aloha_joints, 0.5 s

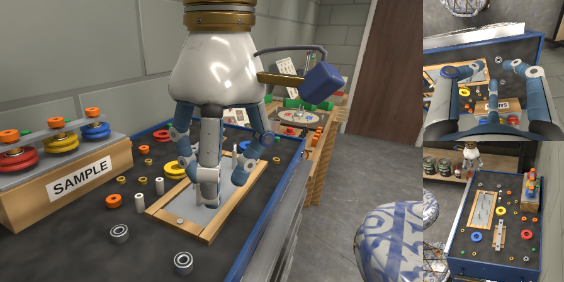R joints -9 18 42 99 -13 68 -5, 370 298 148, 0 0 -100, 50 86 0, 38, tips 0 -27 146, 23 13 146, -23 13 146. Torso joints 574. Base. Camera 236 480 295, 56 -72 -41, -79 -61 1
[-0.159, 0.317, 0.740, 1.722, -0.223, 1.191, -0.087, 0.27, 0.000, -0.027, 0.146, 0.023, 0.013, 0.146, -0.023, 0.013, 0.146, 0.574, 0.000, 0.000, 0.000]

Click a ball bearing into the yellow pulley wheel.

[-0.161, 0.318, 0.741, 1.721, -0.224, 1.192, -0.085, 0.27, 0.000, -0.027, 0.146, 0.024, 0.013, 0.147, -0.023, 0.013, 0.147, 0.574, 0.069, -0.097, 0.117]
